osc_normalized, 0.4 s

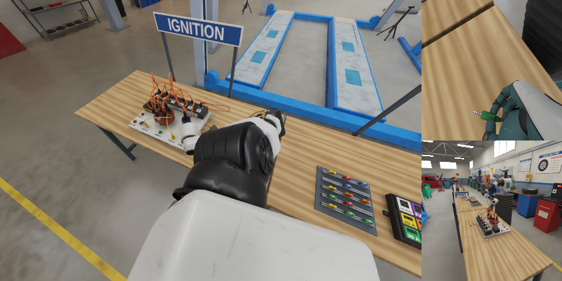R 116 -497 80, -13 -78 -62, -53 58 -62, 1, tips 17 34 106, 18 57 108, 6 45 63, -10 43 56, -22 42 51. Base. Head -73 55. Camera 11 -74 736, 17 -54 -82, -95 -30 0

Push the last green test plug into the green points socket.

[0.307, 0.158, 0.231, -0.300, -0.721, -0.125, 1.00, 0.005, 0.032, -0.019, 0.007, -0.026, -0.019, 0.000, 0.000, 0.000, 0.000, 0.000, 0.000, 0.000, 0.000, 0.000, 0.000, 0.000, 0.000, 0.000, 0.000]
